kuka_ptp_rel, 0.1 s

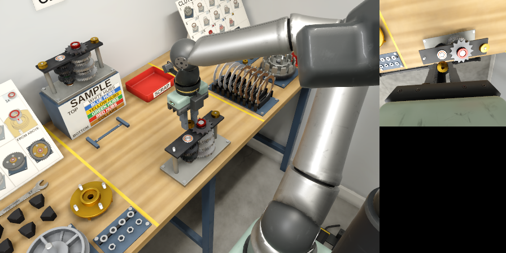R joints 86 40 94 118 -43 71 -149, 420 -115 195, 0 -1 -100, -9 -100 1, 26. Torso joints 547. Base. Camera -32 361 816, 49 -52 -70, -75 -66 -3

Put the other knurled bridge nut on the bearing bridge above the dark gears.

PTP_REL {A1 -2.42, A2 1.52, A3 1.01, A4 0.24, A5 -1.27, A6 1.08, A7 -5.19}
GRIP(15.5)
